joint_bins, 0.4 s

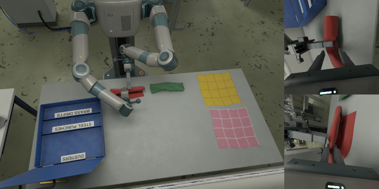R joints 80 5 -103 57 132 -107 -37, 501 -7 929, -82 -1 -58, 58 0 -82, 16. L joints 90 6 -122 140 34 -107 50, 483 28 950, 74 1 -67, -67 0 -74, 60. Torso joints 755. Base. Camera 1105 12 2045, -45 8 -89, 11 99 4

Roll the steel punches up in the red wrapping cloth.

128 128 128 128 128 128 128 16 127 132 123 118 120 140 121 108 128 128 128 128
